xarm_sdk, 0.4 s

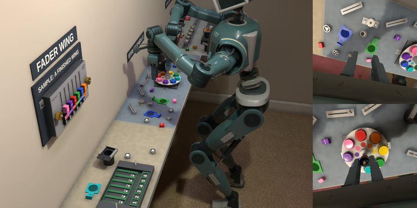R 351 118 955, 9 0 -100, 0 -100 0, 21. L 365 356 1024, 0 0 -100, 6 -100 0, 32. Base. Camera -32 1954 1885, 20 -83 -53, -97 -24 0
right.set_servo_cartesian([351.1, 118.4, 955.0, -179.9, -4.9, -0.1])
right.set_gripper_position(161)
left.set_servo_cartesian([365.1, 355.7, 1023.9, 179.8, 0.0, 3.4])
left.set_gripper_position(250)
base.move(0.0, 0.0, 0.0)

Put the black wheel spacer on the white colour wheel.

right.set_servo_cartesian([351.2, 118.3, 926.6, -179.9, -5.0, -0.1])
right.set_gripper_position(81)
left.set_servo_cartesian([364.9, 355.6, 1023.8, 179.8, 0.0, 3.4])
left.set_gripper_position(245)
